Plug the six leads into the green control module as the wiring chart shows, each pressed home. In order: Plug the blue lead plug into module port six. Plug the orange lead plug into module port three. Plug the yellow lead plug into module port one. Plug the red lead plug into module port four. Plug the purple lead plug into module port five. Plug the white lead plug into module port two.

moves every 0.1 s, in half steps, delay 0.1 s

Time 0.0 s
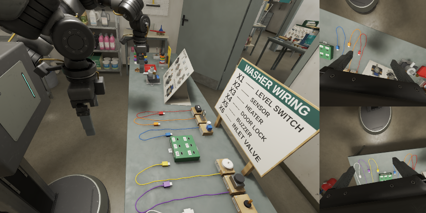C538 R459578330500600500475500597110e435483272 L480589445500600500475500597110e418511458

hold
R500496500 L500496500
R500488500e500488500 L500488500e500488500
R500474500e500474500 L500474500e500474500
R500462500e500462500 L500460500e500462500
R497452499e497456499 L497450499e499454498
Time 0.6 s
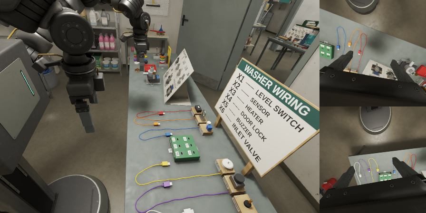C538 R459574330500600500475500597110e435480271 L480585445500600500475500597110e418509458

R497444499e495452498 L499444498e498450496
R500448500e497452499 L500448500e499452498
R500456500e500456500 L500456500e500456500
R500458500e500458500 L500458500e500456500
R500456500e500458500 L500456500e500456500
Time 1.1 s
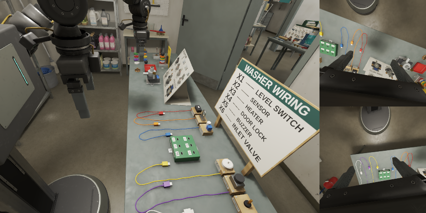C538 R459562330500600500475500597110e434469271 L480573445500600500475500597110e418497457

R500454500e500456500 L500454500e500456500
R500454500e500456500 L500454500e500456500
R500458500e503456501 L500460500e501458502
R500458500e501456502 L500458500e500456500
R500460500e501456502 L500458500e500456500
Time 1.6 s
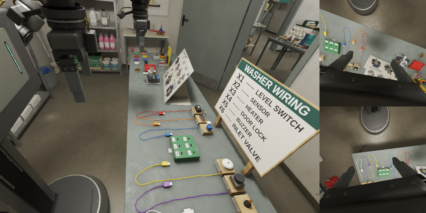C538 R459550330500600500475500597110e434458271 L480562445500600500475500597110e418486457

R500456500e500456500 L500454500e500456500
R500456500e500456500 L499456498e500456500
R499456498e500456500 L499456498e500456500
R499462498e503458501 L500462500e501460502
R500472500e508462503 L500472500e502466505
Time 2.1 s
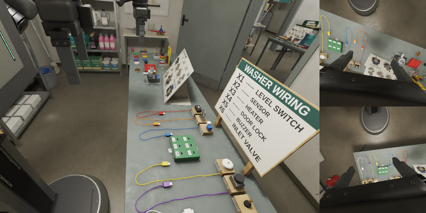C538 R459539330500600500475500597110e434446271 L480550445500600500475500597110e418475457

hold
hold
R500500500
hold
hold
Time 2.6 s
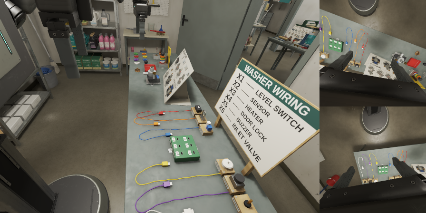C538 R459537330500600500475500597110e436442272 L480548445500600500475500597110e419471458

hold
B503500498
B514500490
L503500501 B529499479
B541499471
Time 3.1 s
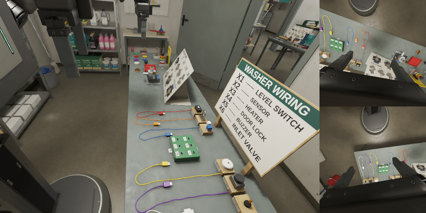C538 R461536329501600500477500597110e437442271 L484547444501600500477500597110e422471458

L519506498 B545499470
R514504498 B539499473
B526500481
L482492499
R470492501
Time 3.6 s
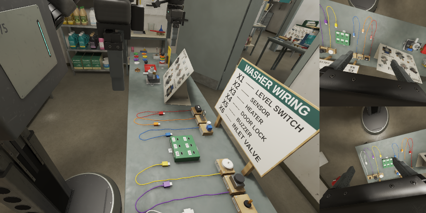C538 R484538324499600500486500599110e450442268 L517549436498600500486500599110e453471455

hold
hold
hold
hold
hold
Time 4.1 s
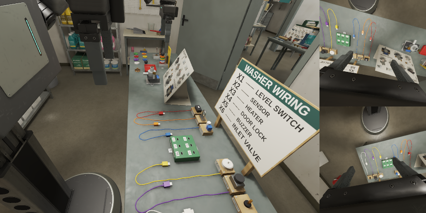C538 R477536324501600500486500599110e449441268 L510547436501600500486500599110e453470456

hold
hold
hold
hold
R510512502502506499460e522512495 L505512496501510497460
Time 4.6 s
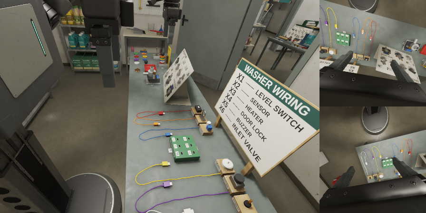C538 R479537324500600500486500599110e450442268 L512548436500600500486500599110e454471455

R528528509506514499460e547526488 L515530495500524496460
R542548521513526499460e582548478 L518550487500546489460
R548566529518540496460e606568477 L513564476501568482460
R556590536525554493460e609580484 L509578461504590474460e503548545
R564606539532566492460 L507584448506604469460
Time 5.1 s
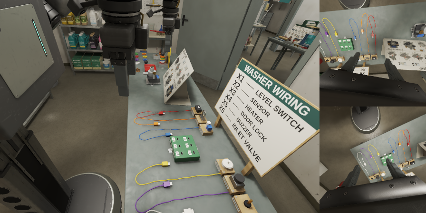C538 R488548329503599510508490599068e465450265 L515559433509600499523499597070e453474459

R573614540534576493471 L508586444510608465467
R578616537537582494500 L508586444516610462500
R579616535542590496500e580600503 L507584447522610462500e516566530
R577612529548594498500e573608502 L506584451529606458500e522568521
R569606526553600505500e572634485 L507590448536602453500e531584515
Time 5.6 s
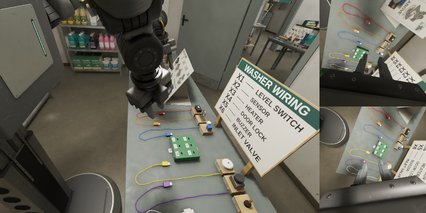C538 R506577338522592532567462564032e488474265 L517580419535593491588471537031e456488468

R560596521557602509500e563644478 L509598448541592449500e536604512
R551586516560602517500e547634477 L514606443532564448500
R540574515562598520500 L515608441515528450500
R530564513564596526500 L511602442483482457500
R520558511567594531500 L505594447452444467500
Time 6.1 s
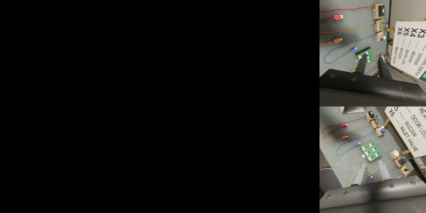C538 R519599343545577544589465470032e502506262 L520606405565574486572433479031e466515469

R516550506568592533500e505604478 L502574462431420478500e499656492
R511548504568588535500e500598480 L498560472423414489500e490634487
R507544501569588537500 L497548475416414494500e483620481
R507542497570586539500 L496544477415414497500e477616478
R505538496573586540500 L494542476414414499500e467622471
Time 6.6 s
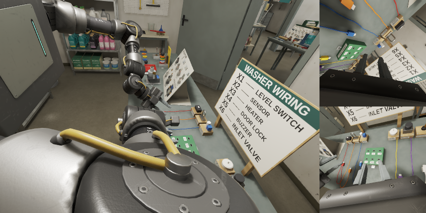C538 R523612344559567545538526411032e503532257 L520623396580559497547440565031e465552466

R503536492573584540500 L494540472416414503500e459624463
R501534488573582540500 L495538465425422505500e447632449
R501534487573584540500 L498534457436430509500e436632437
R500532485573584540500 L495536460455450516500
R499530483572582538500 L499530468472470521500
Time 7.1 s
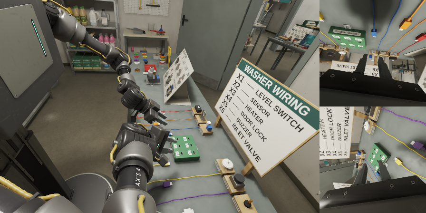C538 R523621342568562538461576448032e497556250 L519633388573567511488497599031e452587456

R499530478572584538500e452586480 L494534483487488525500
R497528479571584536500e448584486 L490536498496500526500
R497526479573586535500e439588490 L486538508501508522500
R496528477570586534500e427594493 L484536514502510519500
R494526476568584533500 L486528513502508514500
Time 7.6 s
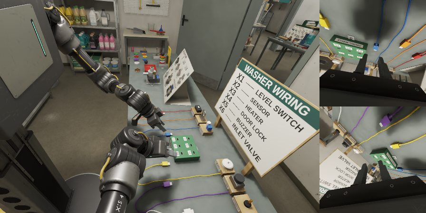C538 R523629336572565526431560540032e483579246 L517642386557582509482502598031e433610436

R489524476563582533500 L489518509501504508500
R489524474553572531500 L494508505502502504500
R488528468543562531500
R483532457528548529500
R477536449518536525500
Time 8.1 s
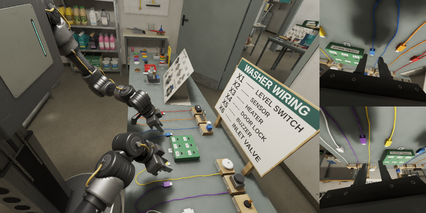C538 R520636329563576514466510594032e455606251 L515645387552585508485500599031e427614431

R476534447509526520500
R478534451505518515500
R482524464500512511500
R488516477499506507500
R495506489499502503500
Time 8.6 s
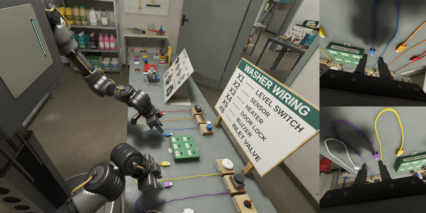C538 R514645317553585508484500599032e432618259 L515645387552585508485499599031e427613431

hold
hold
hold
R500500500
hold
L500500500
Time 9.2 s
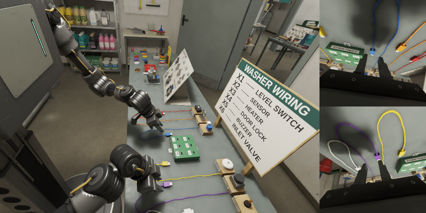C538 R514645316552585508485500599032e430618260 L515645387552585508485499599031e427613431

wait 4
R503498501
hold
hold
hold
L506506499500498496500
L513512499500494491500
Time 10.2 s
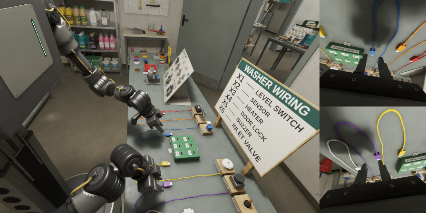C538 R514645316552585508485500599032e431618260 L515645387552585508485500599031e427613431

L522522499503490483500
L527528501505488476500
L528534509506486473500
L527536512504490479500
L526536508502494486500e532482492
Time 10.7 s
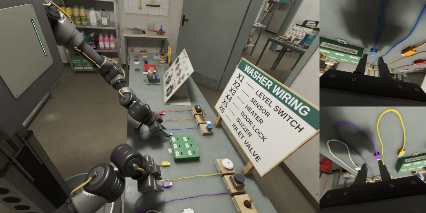C538 R514645316552585508485500599032e431618260 L521652388565574517475500597031e443601443

L517528503
L509518500501500497469
L503508501
hold
hold
